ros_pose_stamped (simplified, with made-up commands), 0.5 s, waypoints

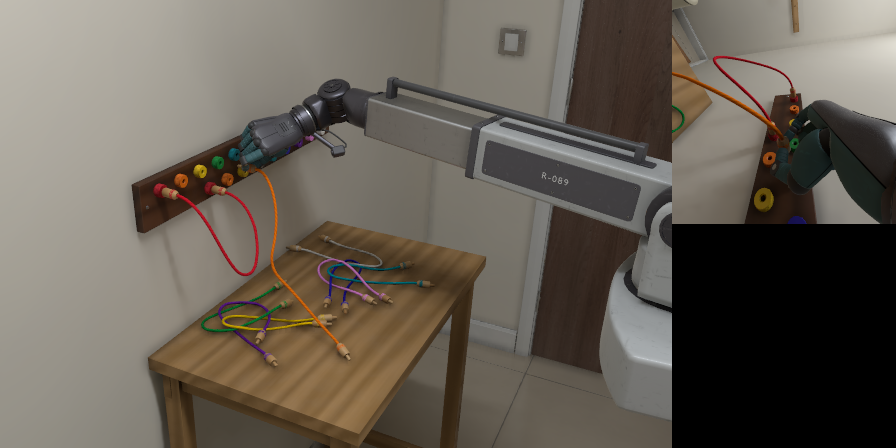R 848 -55 305, 71 13 -69, 7 96 25, 0, tips 18 35 104, 19 61 105, 7 32 70, -8 29 64, -17 31 56. Base. Camera 164 1073 784, 36 -84 -42, -92 -40 1
pose: {position: {x: 0.8479, y: -0.0546, z: 0.3052}, orientation: {x: 0.080, y: 0.917, z: 0.106, w: 0.377}}
gripper: {position: 0.0000}
thumb: {thumb_x: 0.0181, thumb_y: 0.0352, thumb_z: 0.1039}
index: {index_x: 0.0190, index_y: 0.0605, index_z: 0.1046}
middle: {middle_x: 0.0067, middle_y: 0.0325, middle_z: 0.0696}
ring: {ring_x: -0.0076, ring_y: 0.0289, ring_z: 0.0636}
little: {little_x: -0.0169, little_y: 0.0312, little_z: 0.0560}
base: {forward: 0.0000, left: 0.0000, turn_left: 0.000}

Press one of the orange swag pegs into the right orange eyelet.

pose: {position: {x: 0.8479, y: -0.0543, z: 0.3052}, orientation: {x: 0.080, y: 0.917, z: 0.106, w: 0.377}}
thumb: {thumb_x: 0.0188, thumb_y: 0.0422, thumb_z: 0.0992}
index: {index_x: 0.0195, index_y: 0.0534, index_z: 0.1010}
middle: {middle_x: 0.0067, middle_y: 0.0326, middle_z: 0.0693}
ring: {ring_x: -0.0080, ring_y: 0.0293, ring_z: 0.0630}
little: {little_x: -0.0164, little_y: 0.0312, little_z: 0.0568}
base: {forward: -0.0001, left: -0.0001, turn_left: 0.000}
